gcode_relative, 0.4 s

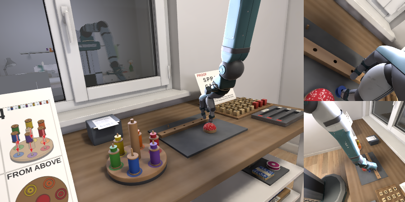R 628 -77 44, 0 0 -100, 99 -16 0, 14, tips 15 26 124, 15 68 126, 6 44 74. Base. Camera 97 427 323, 87 -42 -26, -45 -89 -9

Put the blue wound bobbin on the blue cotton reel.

G91 G1 X-3.7 Y0.0 Z-5.6 A0.0 B0.0 C0.0 S15.7
